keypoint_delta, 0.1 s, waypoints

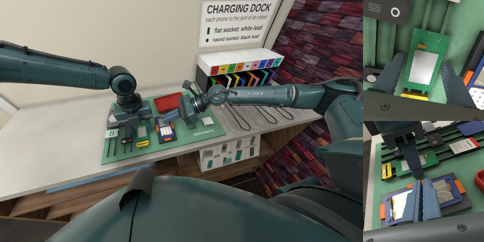R -62 339 321, -89 44 -11, -13 -1 99, 2. L -155 371 292, 1 100 -1, 96 -1 27, 54. Base. Head -15 47. Camera 394, 0 74 68, 100 0 0

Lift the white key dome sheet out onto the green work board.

R500500501500501501501501492 L500500498500500501500500501 B500500500 E503499
